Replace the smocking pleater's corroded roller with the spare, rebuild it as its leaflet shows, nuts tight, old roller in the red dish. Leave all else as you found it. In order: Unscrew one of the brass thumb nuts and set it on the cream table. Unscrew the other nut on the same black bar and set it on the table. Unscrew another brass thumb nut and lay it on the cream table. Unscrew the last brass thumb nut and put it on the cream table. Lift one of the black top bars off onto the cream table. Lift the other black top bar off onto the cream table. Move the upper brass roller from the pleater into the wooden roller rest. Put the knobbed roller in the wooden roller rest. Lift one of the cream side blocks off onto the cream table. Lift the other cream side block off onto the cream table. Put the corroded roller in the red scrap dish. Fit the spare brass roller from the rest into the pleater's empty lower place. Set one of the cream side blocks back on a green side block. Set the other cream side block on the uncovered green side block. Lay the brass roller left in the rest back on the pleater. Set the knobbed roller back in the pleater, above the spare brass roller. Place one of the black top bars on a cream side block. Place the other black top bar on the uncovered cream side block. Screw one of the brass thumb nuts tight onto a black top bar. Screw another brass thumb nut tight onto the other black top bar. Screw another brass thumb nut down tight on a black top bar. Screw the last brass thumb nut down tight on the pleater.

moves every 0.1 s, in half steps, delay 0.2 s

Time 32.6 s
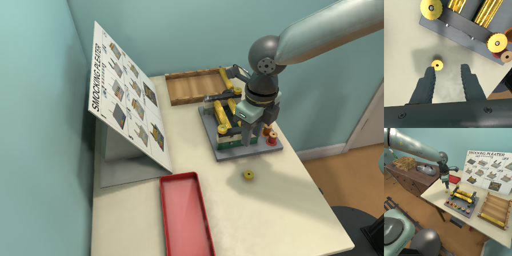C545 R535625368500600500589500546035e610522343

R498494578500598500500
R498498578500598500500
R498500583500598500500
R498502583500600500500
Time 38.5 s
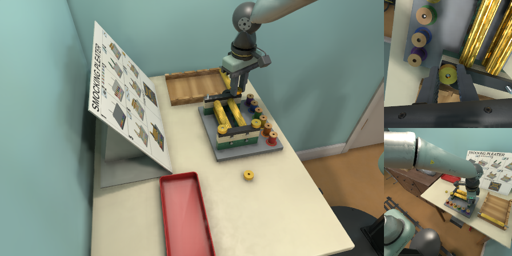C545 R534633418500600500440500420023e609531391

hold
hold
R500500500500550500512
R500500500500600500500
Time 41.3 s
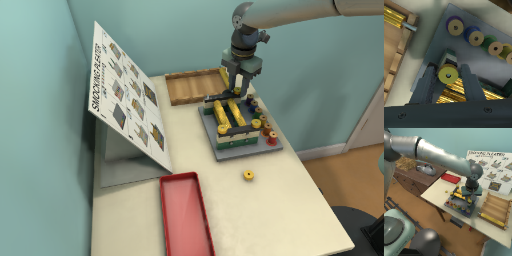C545 R534633418500600500553500415035e588539354

R500502500500388500500
R500502500500382500500
R500500500500382500500
R500500500500382500500
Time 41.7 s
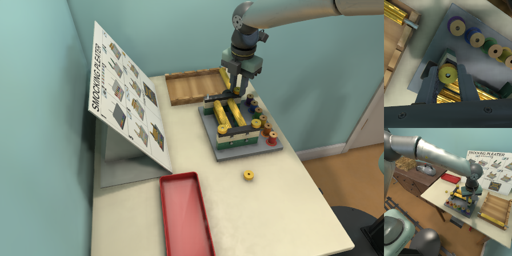C545 R534633418500600500592500461025e592536359

R500500500500382500500
R500500500500382500500
R500500500500382500500
R500500500500382500500
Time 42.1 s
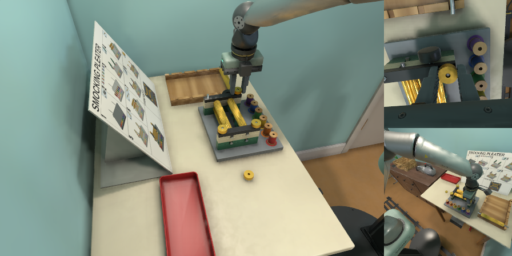C545 R534633418500600500588500548025e596532366

R500500500500382500500
R500500500500382500500
R500500500500382500500
R500500500500382500500e511498522
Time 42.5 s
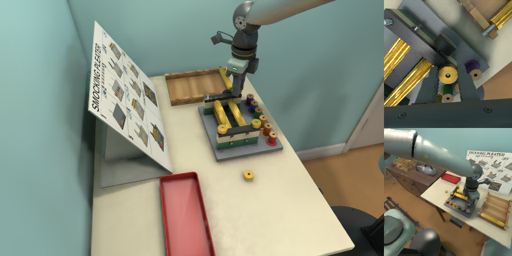C545 R534633418500600500517500599025e600530373

R500500500500382500500
R500500500500382500500
R500500500500382500500
R500500500500382500500
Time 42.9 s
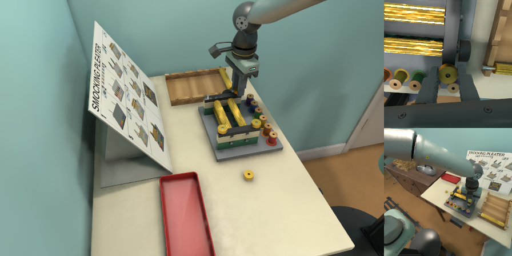C545 R534632418500600500442500582025e603530379

R500500500500382500500
R500500500500382500500
R500500500500384500500
R500500500500384500500
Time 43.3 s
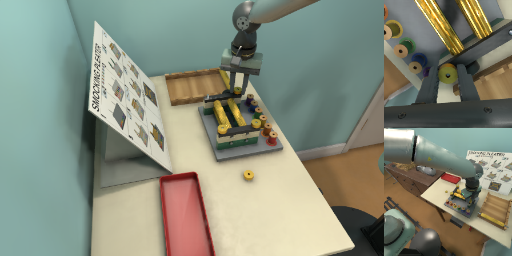C545 R534632418500600500400500494025e606530385

R500500500500382500500
R500500500500390500500
R500500500500432500500
R500500500500476500500
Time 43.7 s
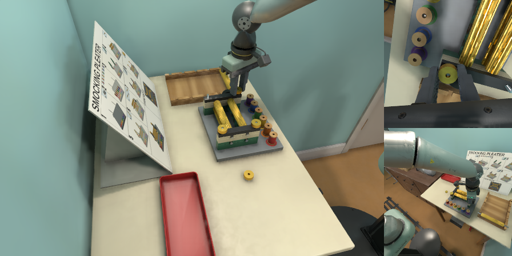C545 R534632418500600500433500426025e609531392

hold
hold
R500500500500550500510
R500500500500600500500
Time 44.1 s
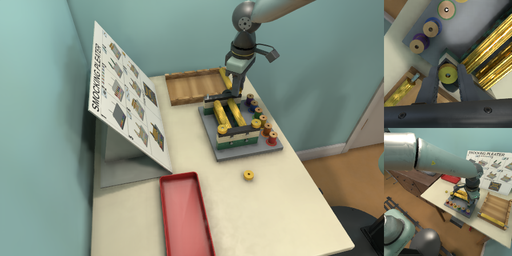C545 R534632418500600500449500414025e609531392

R500500500500618500500
R500500500500618500500
R500502500500618500500
R500502500500618500500
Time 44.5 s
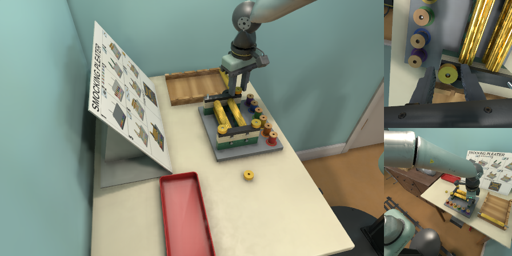C545 R534632418500600500402500479035e607530387

R500500500500618500500
R500500500500618500500
R500500500500618500500
R500500500500616500500
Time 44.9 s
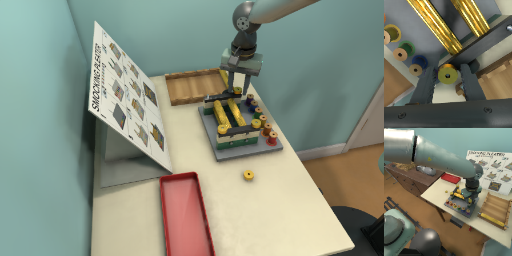C545 R534633418500600500416500554035e604530380

R500500500500616500500
R500500500499618498500e480506466
R500500500499618498500
R500500500500618500500
